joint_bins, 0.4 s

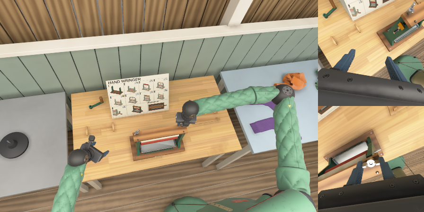R joints 96 27 -98 115 -87 83 105, 634 46 255, 0 0 -100, -30 -95 0, 41. L joints 93 97 -96 120 -76 57 -30, 602 542 275, 38 -42 -83, -74 -67 0, 78. Torso joints 687. Base. Camera 222 437 1462, 42 -21 -89, -27 -96 10

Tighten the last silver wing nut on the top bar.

128 128 128 128 128 128 130 143 128 128 128 128 128 128 128 181 128 128 128 128
